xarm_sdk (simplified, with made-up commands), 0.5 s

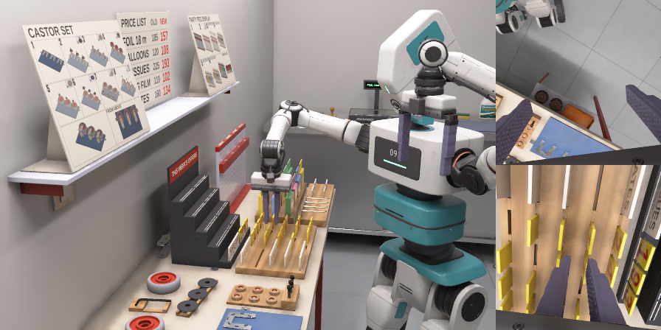R 410 -297 105, -7 -10 -99, 77 -63 1, 22. L 330 300 444, 0 0 -100, 0 100 0, 128. Base. Camera 1277 1258 807, -43 -86 -27, -89 45 -1
right.set_servo_cartesian([409.9, -296.5, 104.7, 179.5, 6.7, 50.7])
right.set_gripper_position(146)
left.set_servo_cartesian([329.9, 300.0, 443.5, -179.9, 0.0, -179.9])
left.set_gripper_position(850)
base.move(0.0, 0.0, 0.0)

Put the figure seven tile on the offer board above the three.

right.set_servo_cartesian([309.2, -311.9, 93.8, 179.9, 11.3, 50.9])
left.set_servo_cartesian([329.7, 300.0, 443.6, -179.9, 0.0, -179.9])
base.move(0.0, -0.1, 0.0)
